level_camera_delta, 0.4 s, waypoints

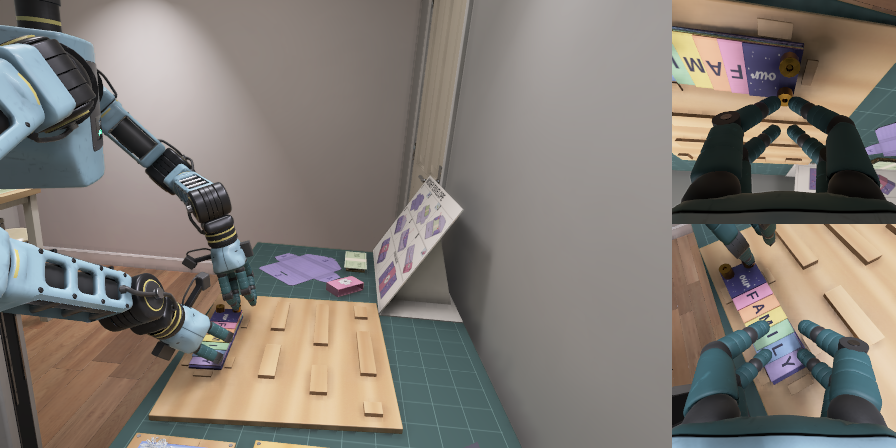R -193 435 654, 30 69 66, 89 5 -46, 29, tips 19 -22 131, 19 23 131, -19 23 131, -19 -22 131. L -166 419 795, 31 95 4, -11 0 99, 7, tips 18 12 131, 19 -11 131, -19 -11 131, -19 11 131. Base. Camera 481, 2 29 96, 100 -7 0

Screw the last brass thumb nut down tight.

R501506500500500500501i500500500m500502501r500500500 L493503486500625500500t500500501i500500500m500500500r500500500 B500500500
